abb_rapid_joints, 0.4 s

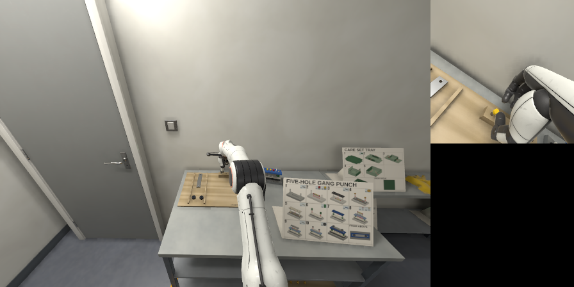R joints 12 47 65 -15 36 -1, 862 -157 80, 0 0 -100, 96 -29 0, 12, tips 24 43 154, 25 91 156, 9 61 105, -14 57 93, -30 55 84. Torso joints 510. Base. Camera 31 131 756, 85 -24 -46, -27 -96 0
MoveAbsJ [11.8,47.3,64.9,-14.9,36.1,-0.6], vmax, fine, tool0;
g_MoveTo 11.9;
Set_thumb [24.3,43.0,154.4];
Set_index [24.7,91.2,156.2];
Set_middle [9.2,61.2,104.9];
Set_ring [-13.8,57.1,93.5];
Set_little [-30.2,55.3,84.2];
Set_torso [510.2];
Set_base [0.0,0.0,0.0];

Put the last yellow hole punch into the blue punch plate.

MoveAbsJ [11.8,48.4,65.7,-14.6,33.8,0.4], vmax, fine, tool0;
Set_thumb [24.4,43.1,154.4];
Set_index [24.7,90.8,156.1];
Set_middle [9.1,61.4,105.2];
Set_ring [-14.0,57.3,93.3];
Set_little [-29.9,55.3,84.3];
Set_base [0.1,-0.1,0.0];
